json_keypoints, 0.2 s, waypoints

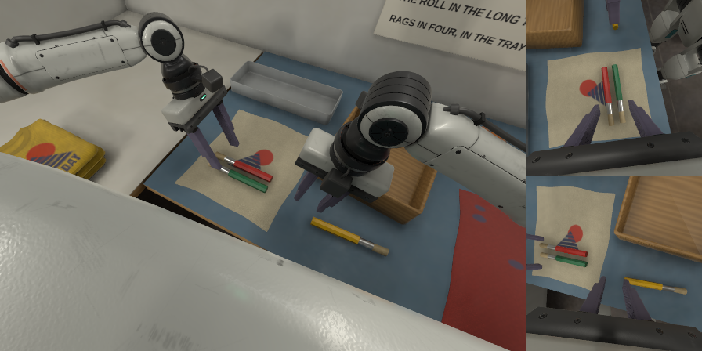R 364 15 82, 2 18 -98, -7 -98 -18, 40. L 417 239 64, -3 -30 -95, -99 10 0, 67. Base. Head 22 58. Camera 134 26 509, 49 20 -85, 37 -93 0
{"right": {"points": [362.0, -6.1, 200.0, 366.5, 44.6, 87.3, 362.3, -14.0, 76.6]}, "left": {"points": [420.7, 275.2, 178.9, 373.6, 243.6, 64.6, 459.7, 234.6, 64.4]}, "base": [0.0, 0.0, 0.000], "head": [0.384, 1.013]}

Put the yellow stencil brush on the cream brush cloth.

{"right": {"points": [359.9, -19.8, 199.7, 372.7, 26.0, 85.6, 351.1, -28.9, 76.7]}, "left": {"points": [419.5, 266.6, 177.7, 372.7, 236.3, 63.0, 458.7, 227.2, 62.9]}}
